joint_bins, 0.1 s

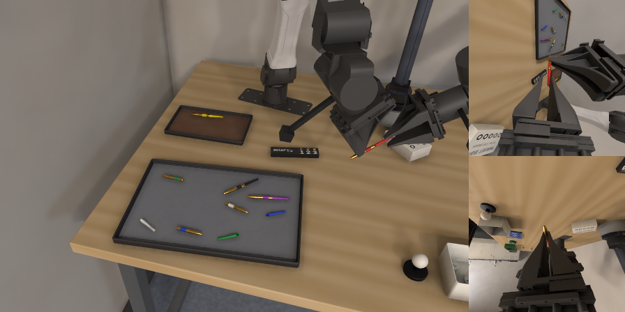R joints 35 17 87 70 55 -92, 334 -35 921, -25 53 -81, -80 -59 -14, 5. L joints 50 -24 150 -5 77 -111, 296 17 938, 36 -79 -50, -1 -54 84, 15. Camera 958 12 1398, -69 -33 -64, -43 90 0

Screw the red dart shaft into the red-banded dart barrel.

128 128 128 128 128 128 4 128 128 128 122 127 162 52
